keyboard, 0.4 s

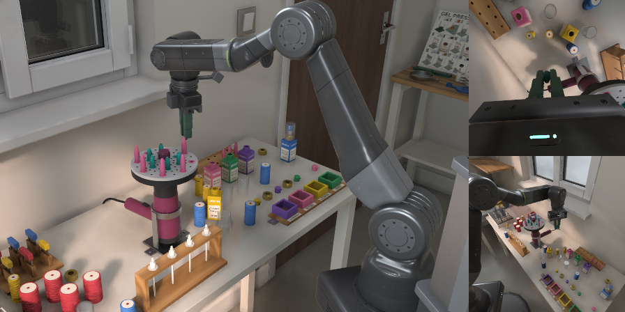R -113 597 1288, 0 100 1, 43 0 -90, 11. Base. Camera 831, 1 46 89, 100 -2 0

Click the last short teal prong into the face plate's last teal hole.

> a23 r26 s90 x11
